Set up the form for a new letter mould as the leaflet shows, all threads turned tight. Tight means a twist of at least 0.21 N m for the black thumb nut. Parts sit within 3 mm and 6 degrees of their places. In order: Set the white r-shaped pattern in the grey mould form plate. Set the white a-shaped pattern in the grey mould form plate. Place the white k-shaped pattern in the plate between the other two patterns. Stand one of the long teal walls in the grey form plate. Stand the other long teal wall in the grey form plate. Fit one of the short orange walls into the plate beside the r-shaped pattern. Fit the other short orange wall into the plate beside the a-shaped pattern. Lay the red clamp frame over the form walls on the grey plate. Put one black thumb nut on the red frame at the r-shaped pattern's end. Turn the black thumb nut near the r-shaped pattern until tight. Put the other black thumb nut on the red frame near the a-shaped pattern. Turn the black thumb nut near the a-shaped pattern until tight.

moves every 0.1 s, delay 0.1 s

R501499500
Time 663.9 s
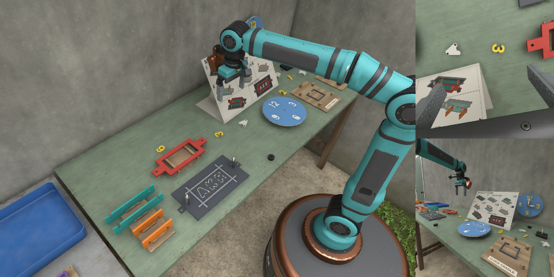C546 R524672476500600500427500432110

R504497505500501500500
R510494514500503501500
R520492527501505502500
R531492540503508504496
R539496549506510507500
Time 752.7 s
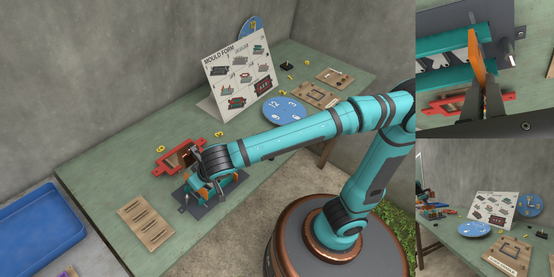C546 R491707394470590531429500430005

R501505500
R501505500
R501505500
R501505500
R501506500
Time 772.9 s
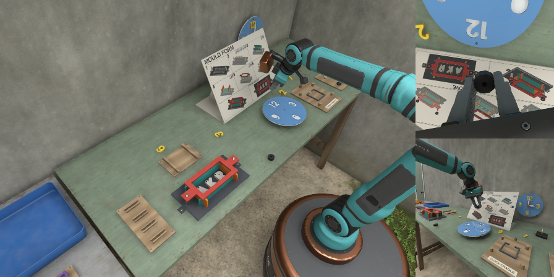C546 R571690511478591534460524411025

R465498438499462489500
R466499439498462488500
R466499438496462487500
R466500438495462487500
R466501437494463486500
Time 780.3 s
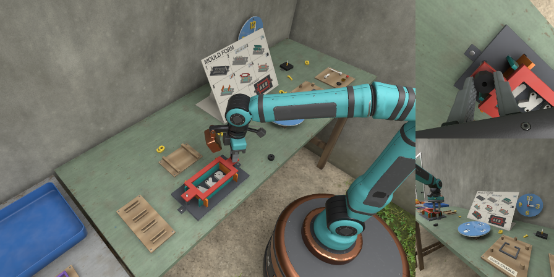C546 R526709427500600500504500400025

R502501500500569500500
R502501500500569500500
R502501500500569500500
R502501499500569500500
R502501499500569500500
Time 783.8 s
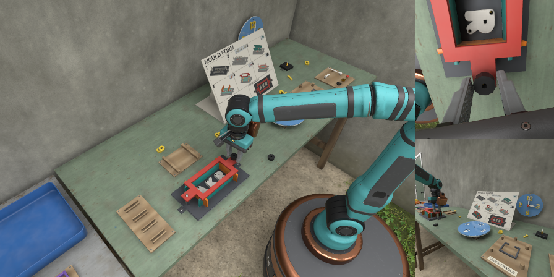C546 R526710427500600500415500553033

R501499500500431500500
R501499500500431500500
R501499499500430500500
R501499499500430500500
R501498500500430500500
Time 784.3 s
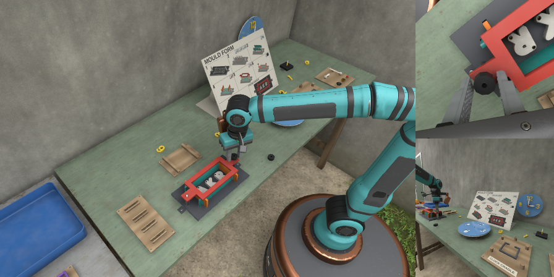C546 R526710427500600500412500453033

R502498500500430500500
R502498500500430500500
R501499500500430500500
R501499500500431500500
R501499500500431500500
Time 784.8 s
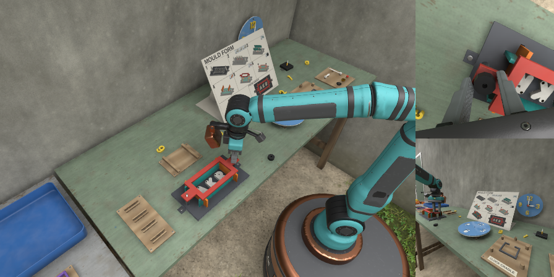C546 R527710427500600500496500400033

R501499500500431500500
R501499500500430500500
R501499500500430500500
R501499500500430500500
R501498500500430500500
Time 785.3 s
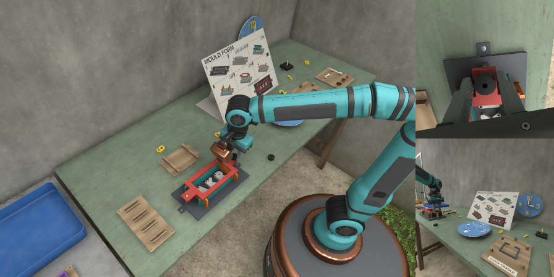C546 R526710427500600501584501446033

R501498500500430500500
R501498500500430499500
R501499499500431499500
R501499499500431499500
R501499499500432500500
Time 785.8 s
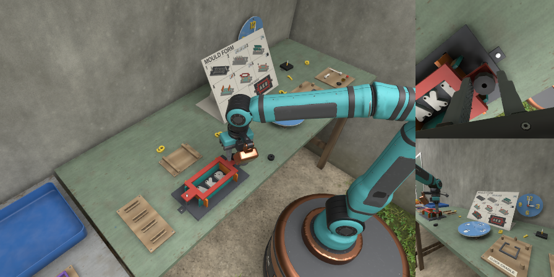C546 R527710427500600500584500554033

R501499500500449500500
R501499500500471500500
hold
R501499500500498500483
hold
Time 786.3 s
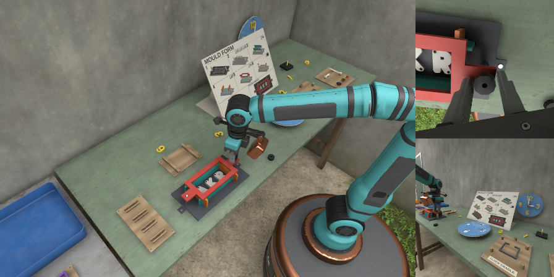C546 R526710427500600500542500591032

hold
hold
R501499500500502500500
R501499500500519500500
R501499500500541500500
R501499500500560500500
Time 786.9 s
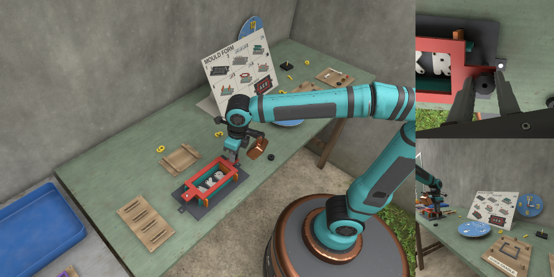C546 R526710427500600500558500581026

R501499500500568500500
R501499500500570500500
R501499500500570501500
R501499500500570501500
R501499500500570500500
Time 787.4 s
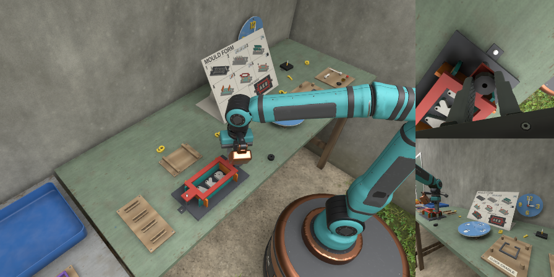C546 R527710427500600500600500492026

R501499500500570500500
R501499500500569501500
R501499500500569501500
R501499500500570501500
R501499500500570500500
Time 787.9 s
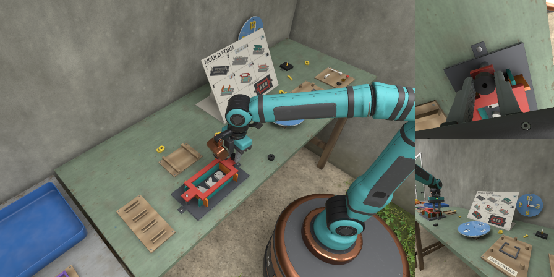C546 R527710427500600500544500410026

R501499500500570500500
R501499500500570500500
R501499500500570500500
R501499500500570500500
R501499500500569500500
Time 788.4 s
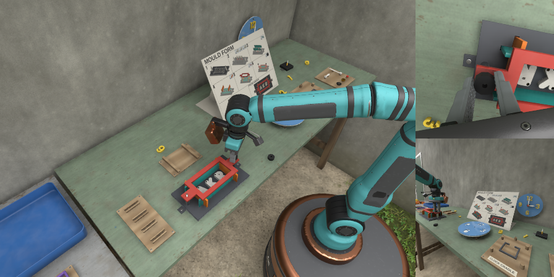C546 R527710427500600500453500412026

R501499500500570500500
R501499500500570500500
R501499500500570500500
R501499500500569500500
R501499500500569500500
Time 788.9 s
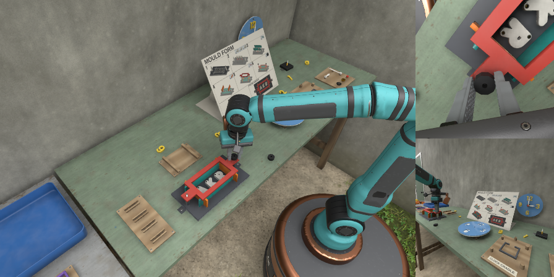C546 R527710427500600500400500495026

R501499500500570500500
R501499500500570500500
R501499500500570500500
R501499500500570500500
R501499500500568500500
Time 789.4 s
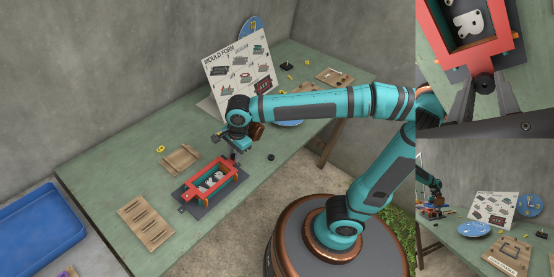C546 R526710427500600500445500584026

R501499500500551500500
R501499500500529500500
hold
hold
hold
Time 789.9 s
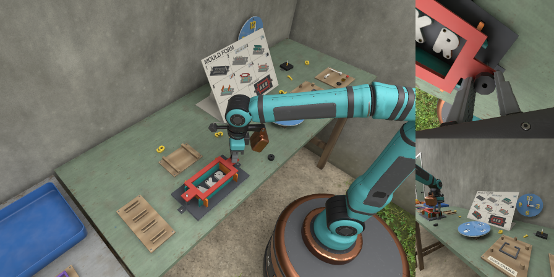C546 R526710427500600500499500600026

R501499500500500500510
R501499500500500500506
hold
hold
R501498500500498500500
R501498500500481500500
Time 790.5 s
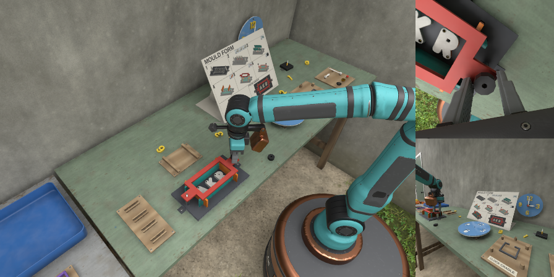C546 R526710427500600500499500600032

R501499500500459500500
R501499499500440500500
R501499499500432500500
R501499499500430501500
R501499500500430501500
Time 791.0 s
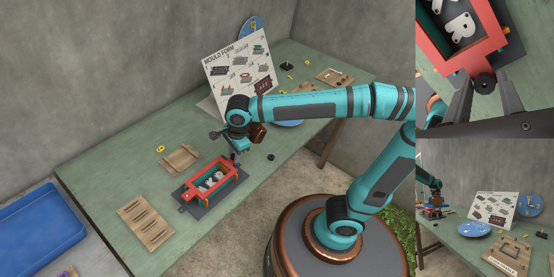C546 R526710427500600500444500583032

R502499500501430501500
R501498500501430500500
R501499500501430500500
R501499500500431500500
R501499500500431500500
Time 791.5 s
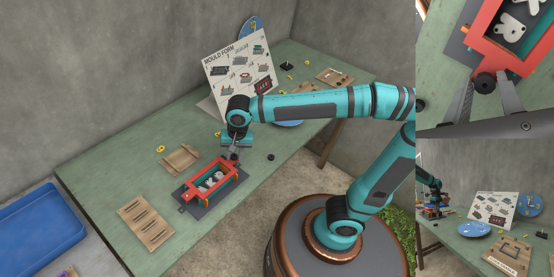C546 R526710427500600500400500493032

R502498500500430500500
R501498500500430500500
R501499500500430500500
R501499500500431500500
R501499500500430500500
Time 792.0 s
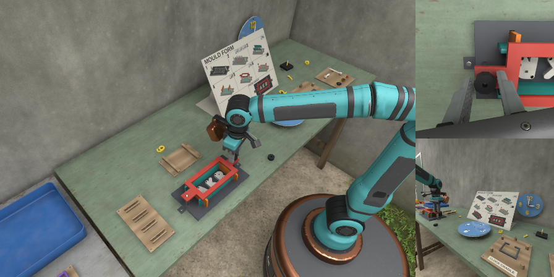C546 R526710427500600500465500406032

R501499499500430500500
R501499499500430500500
R501499500500431500500
R501499500500431500500
R501499500500430500500
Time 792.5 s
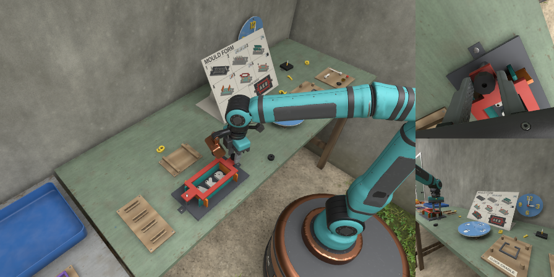C546 R526710427500600501555500417032

R501499500500430500500
R501498500500430500500
R501498500500430500500
R501499500500430499500
R501499500500430499500
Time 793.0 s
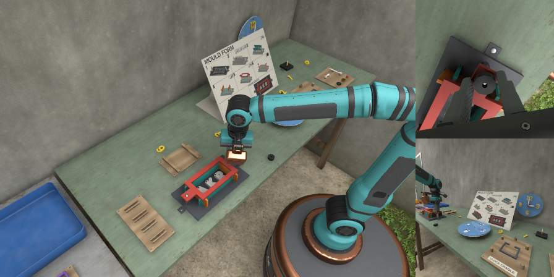C546 R526710427499600500600501505032

R501499500500431499500
R501499500500432500500
R501499499500449500500
R501499499500471500500
hold
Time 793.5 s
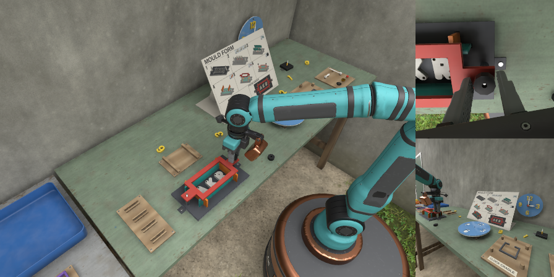C546 R526710427500600500546500589032

R501499500500499500483
hold
hold
hold
R501499500500501500500
R501499500500518500500
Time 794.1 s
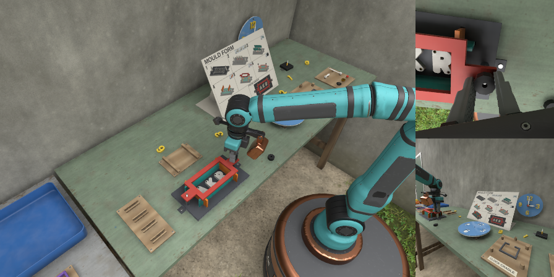C546 R526710427500600500543500591025

R501499500500541500500
R501499500500560501500
R501499500500568501500
R501499500500570501500
R501499500500570501500
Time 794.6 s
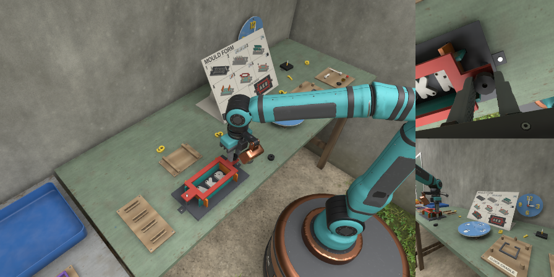C546 R527710427500600500590500543025

R501499500500570501500
R501499500500570501500
R501499500500570501500
R501499500500569501500
R501499500500569501500
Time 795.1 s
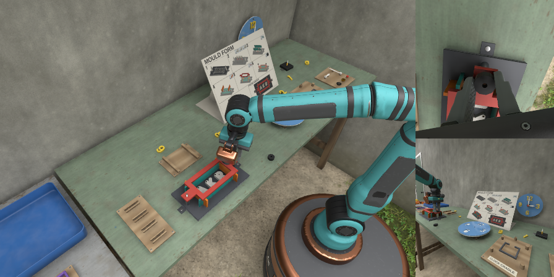C546 R527710427500600500588500452025

R501499500500570501500
R501499500500570500500
R501499500500570500500
R501499500500570500500
R501499500500570500500
